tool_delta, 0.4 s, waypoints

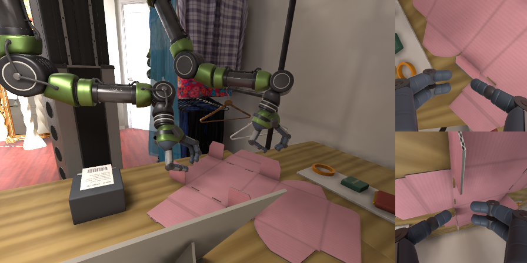R -6 291 525, 60 80 -11, 50 -26 83, 28, tips 0 -23 130, 12 22 131, -12 22 131. L 273 275 624, 27 95 -18, -96 28 5, 28, tips 0 23 130, 12 -22 131, -12 -22 131. Base. Camera 1174, 1 32 95, 100 -4 0

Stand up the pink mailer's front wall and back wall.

R529512474504490496499t500499500i500500500m500500500 L504503502490486439501t500501500i500500500m500500500 B500500500
